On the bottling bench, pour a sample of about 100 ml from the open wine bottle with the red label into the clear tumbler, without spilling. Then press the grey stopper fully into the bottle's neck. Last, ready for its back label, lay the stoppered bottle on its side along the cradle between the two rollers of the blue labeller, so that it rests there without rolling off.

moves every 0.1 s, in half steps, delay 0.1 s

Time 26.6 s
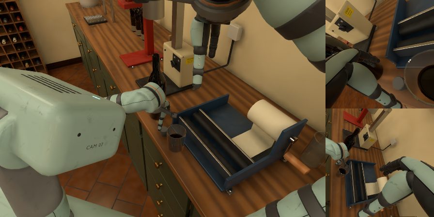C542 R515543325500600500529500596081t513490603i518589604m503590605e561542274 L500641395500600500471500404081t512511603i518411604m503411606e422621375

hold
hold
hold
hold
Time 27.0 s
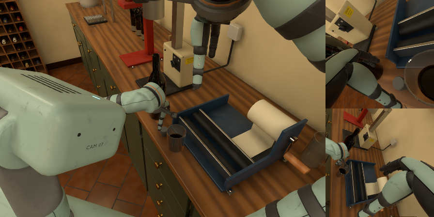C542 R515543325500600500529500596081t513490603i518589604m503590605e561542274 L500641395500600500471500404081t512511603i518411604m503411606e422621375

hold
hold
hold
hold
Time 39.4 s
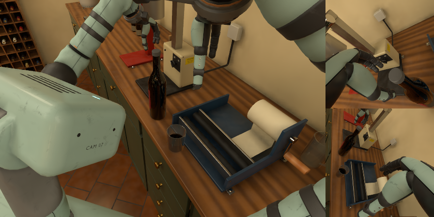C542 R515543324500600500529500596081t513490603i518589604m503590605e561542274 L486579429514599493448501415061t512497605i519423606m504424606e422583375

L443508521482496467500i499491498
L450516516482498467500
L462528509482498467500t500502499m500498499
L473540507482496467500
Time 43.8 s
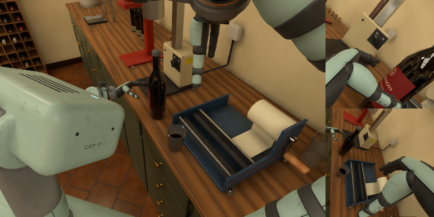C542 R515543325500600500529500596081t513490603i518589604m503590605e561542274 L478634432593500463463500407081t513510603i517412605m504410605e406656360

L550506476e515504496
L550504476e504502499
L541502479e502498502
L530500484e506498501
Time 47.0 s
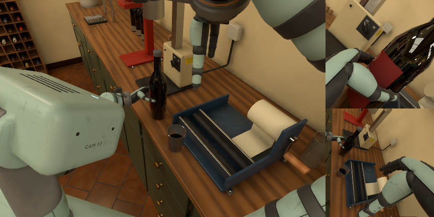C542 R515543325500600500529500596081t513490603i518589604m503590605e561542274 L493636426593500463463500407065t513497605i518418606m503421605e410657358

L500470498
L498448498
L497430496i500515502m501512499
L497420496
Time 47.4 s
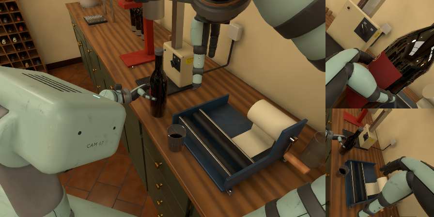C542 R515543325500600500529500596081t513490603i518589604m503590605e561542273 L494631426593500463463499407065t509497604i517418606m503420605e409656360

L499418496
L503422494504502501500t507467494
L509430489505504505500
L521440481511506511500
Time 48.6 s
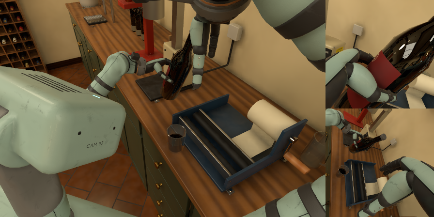C542 R515543325500600500529500596081t513490603i518589604m503590605e561542273 L512602411579540453445510417065t511497604i517418606m503420605e416629374

L546496460523514525500
L544510459523512525500
L543518461525512525500
L543522461525514523500
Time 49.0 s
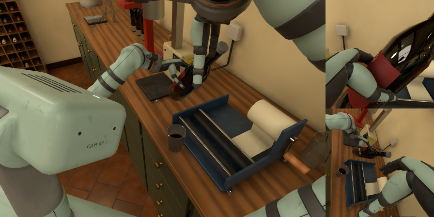C542 R515543325500600500529500596081t513490603i518589604m503590605e561542273 L524604402562565455433512426065t512497604i517418606m503420605e427617375

L544524459523514523500
L544524459523514525500
L541524461525514525500t504467495m499512500
L539528465525514525500
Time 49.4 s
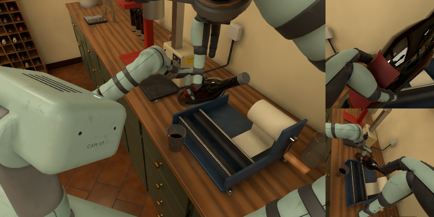C542 R515543325500600500529500596081t513490603i518589604m503590605e561542273 L533611395545580461425511435065t513497604i516418606m503420605e435613372

L534532468523514525500
L528536471523512525500
L519538478525512523500i502515502m500512499
L510538485523512521500
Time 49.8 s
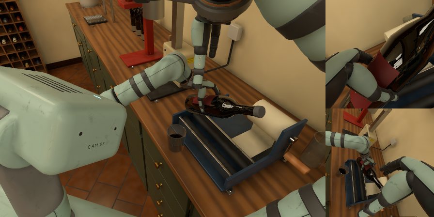C542 R515543325500600500529500596081t513490603i518589604m503590605e561542274 L542622388522594474416505446065t514497604i516418606m503421606e447607365

L505534491518510518500
L501526494512508514500t501466495
L497512496509504507500
hold
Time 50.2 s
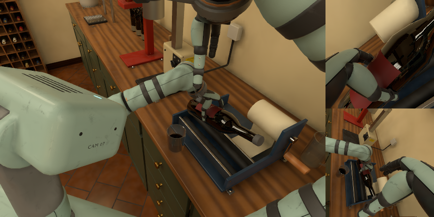C542 R515543325500600500529500596081t513490603i518589604m503590605e561542274 L543630387509598483412500453065t514497605i517418606m503421606e450607362

hold
hold
L496492497t500467494i501514502
L496496497502500500500
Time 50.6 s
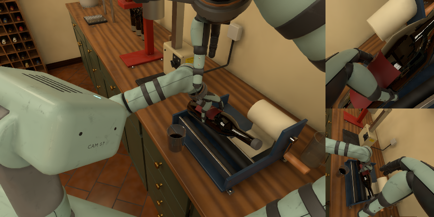C542 R515543325500600500529500596081t513490603i518589604m503590605e561542274 L543631387508598485412500453065t514497605i517418606m503421606e450607362

L494502499504502503500
L494512501506502503500
L491524505510500503500
L491530507510500503500
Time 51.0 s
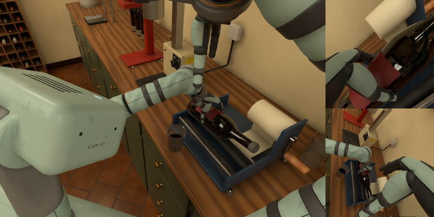C542 R515543325500600500529500596081t513490603i518589604m503590605e561542274 L543634388506599487411500454065t512497605i518418606m503420606e450609362

L491526507509500505500
L489520509507500505500
L489512511508500503500
L489508511508500503500
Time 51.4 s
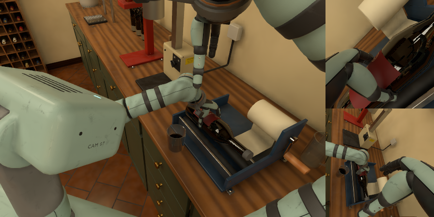C542 R515543325500600500529500596081t513490603i518589604m503590605e561542274 L541641391503600493411500454065t513497605i518418606m503420606e449612362

L491506505510500503500
L492508503511500506500
L494512501513500508500
L494512501513500506500
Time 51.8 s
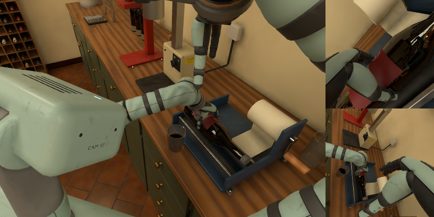C542 R515543324500600500529500596081t513490603i518589604m503590605e561542274 L541644391500600500411500454065t515496605i519417606m503420606e449613362

L494508501509500505500t497467494
L494506503505500505500
hold
hold
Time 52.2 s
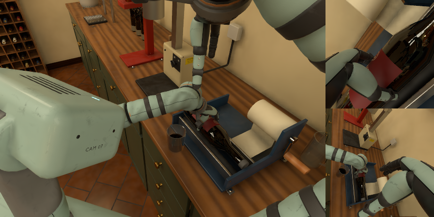C542 R515543324500600500529500596081t513490603i518589604m503590605e561542274 L541646391497600507411500454065t515497605i519417606m503421606e450614361

L496504501t497480499i500508502m500507500
L496502499t500496500i500501500m500501500
Lt500501500i500499500m500499500
L496500499t500501500m500498500
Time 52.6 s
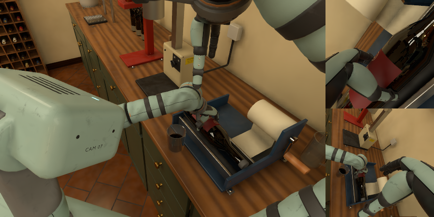C542 R515543325500600500529500596081t513490603i518589604m503590605e561542274 L541646391497600507411500454068t516498605i519416606m504420606e450614361

Lt500501500i500499500m500498500
L496496497t499501500i500499500m500497500
L496488497t499507499i500499499m500493500
L496476497t498515497i499498499m500493500
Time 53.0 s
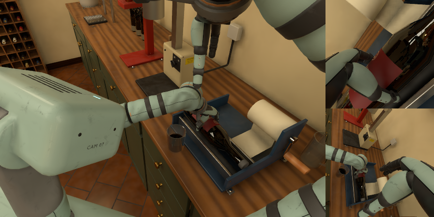C542 R515543325500600500529500596081t513490603i518589604m503590605e561542274 L541646392496600507411500454073t516501604i519412605m504417606e450613361

L494458497t498511498
L493442495t498506499
L485430492t499500501e492464511
L474422486m500499500
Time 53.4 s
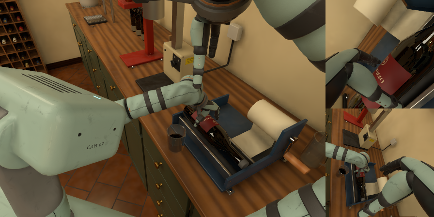C542 R515543325500600500529500596081t513490603i518589604m503590605e561542274 L540638391496600507411500454081t514512602i518414605m504411606e451610362

L460422479
L449424473
L449432473
L453442476
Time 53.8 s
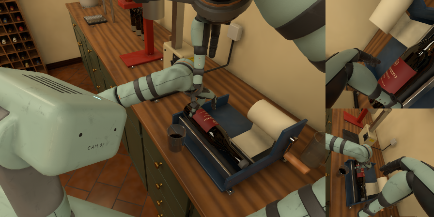C542 R515543325500600500529500596081t513490603i518589604m503590605e561542274 L531620387497600507411500454081t513511603i518414605m504411606e442603368

L464458481
L478472487
L489484492
hold
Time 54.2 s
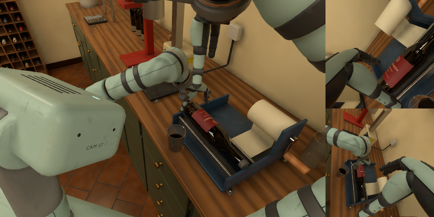C542 R515543325500600500529500596081t513490603i518589604m503590605e561542274 L526613383496600507411500454081t513511603i518414605m504410606e439600370

hold
hold
hold
hold
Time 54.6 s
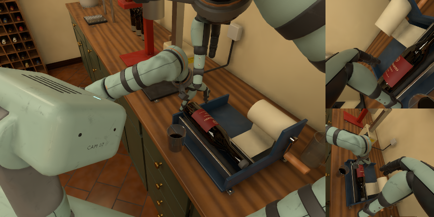C542 R515543325500600500529500596081t513490603i518589604m503590605e561542274 L525612383496600507411500454081t513511603i518414605m504410606e439600370

L494498497
hold
hold
hold
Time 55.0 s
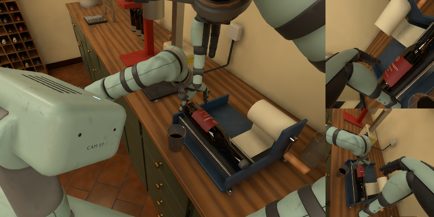C542 R515543325500600500529500596081t513490603i518589604m503590605e561542274 L525613383496600507411500454081t513511603i518414605m504410606e439600371

hold
hold
hold
hold
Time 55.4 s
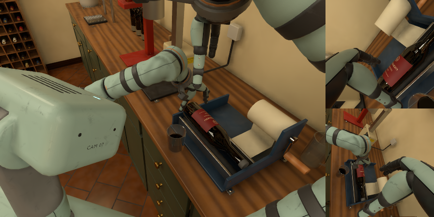C542 R515543325500600500529500596081t513490603i518589604m503590605e561542274 L525613383496600507411500454081t513511603i518414605m504410606e439600371

hold
hold
hold
hold
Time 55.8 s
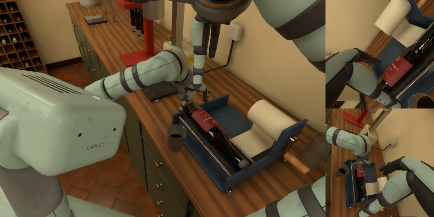C542 R515543325500600500529500596081t513490603i518589604m503590605e561542274 L525613383496600507411500454081t513511603i518414605m504410606e439600371

hold
hold
hold
hold
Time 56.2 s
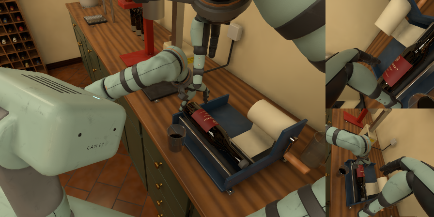C542 R515543325500600500529500596081t513490603i518589604m503590605e561542274 L525613383496600507411500454081t513511603i518414605m504410606e439600371

done
